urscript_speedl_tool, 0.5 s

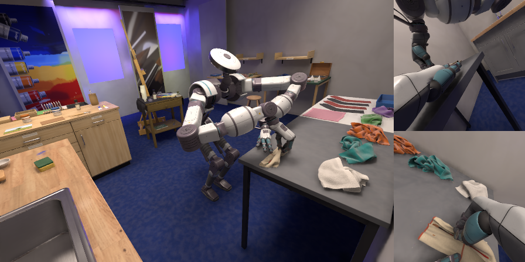R 445 553 902, 0 98 17, 69 13 -71, 0, tips 21 48 154, 31 61 155, 6 61 155. L 397 662 1036, -7 90 -42, 15 43 89, 35, tips 73 -128 92, 38 -177 119, 6 -190 125. Base. Camera 1407, -3 41 91, 100 8 0

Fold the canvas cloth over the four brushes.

speedl(in_tool([-0.001, 0.003, 0.000, 0.00, 0.00, 0.00]), a=5) # right
rq_move(255) # right
set_thumb([0.000, 0.000, 0.000]) # right
set_index([0.000, 0.000, 0.000]) # right
set_middle([0.000, 0.000, 0.000]) # right
speedl(in_tool([0.000, 0.000, 0.000, 0.00, 0.00, 0.00]), a=5) # left
rq_move(181) # left
set_thumb([0.000, 0.000, 0.000]) # left
set_index([0.000, 0.000, 0.000]) # left
set_middle([0.000, 0.000, 0.000]) # left
set_base([0.000, 0.000, 0.000])
